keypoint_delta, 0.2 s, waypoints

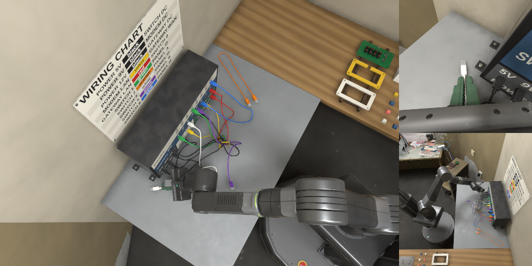R -138 1066 126, -65 76 2, -12 -12 99, 3. Base. Camera 1878, -1 95 30, 100 1 0

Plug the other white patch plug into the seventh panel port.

R497503499502501480498496521
